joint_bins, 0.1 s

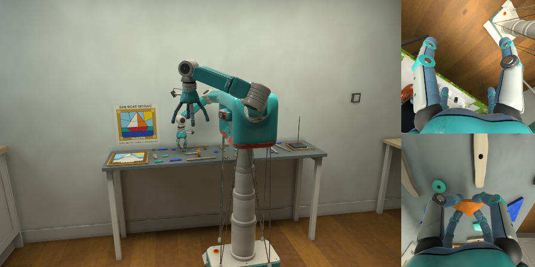R joints 26 86 -59 97 83 -57 -24, 336 -538 66, -2 -1 -100, 74 68 -2, 32, tips 0 -21 122, 19 0 122, 0 24 122, -24 0 123. L joints 92 92 -62 99 -68 110 -57, 389 428 485, 0 0 -100, 0 -100 0, 126, tips 0 73 123, 73 0 123, 0 -73 123, -73 0 123. Torso joints 551. Base. Camera 539 1585 738, -16 -95 -26, -99 17 -2

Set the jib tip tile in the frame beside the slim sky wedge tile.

145 118 117 118 127 123 95 34 128 128 128 128 128 128 128 128 128 128 128 128 128 128 128 128 128 128 128 255 128 128 128 128 128 128 128 128 128 128 128 128 127 128 128 128
